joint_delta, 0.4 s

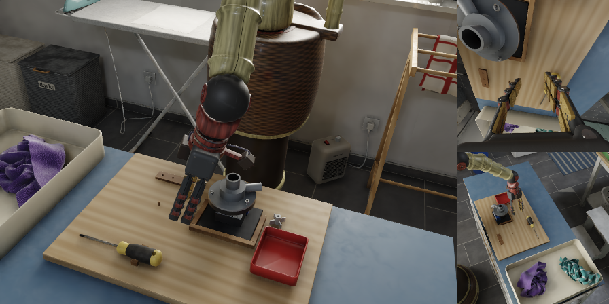R joints -15 41 33 63 -23 48 101, 712 105 133, 4 -29 -96, 94 35 -7, 55. Torso joints 414. Camera 1292 458 759, -74 -33 -59, -44 90 4

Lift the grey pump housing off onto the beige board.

R494364535641661427261500
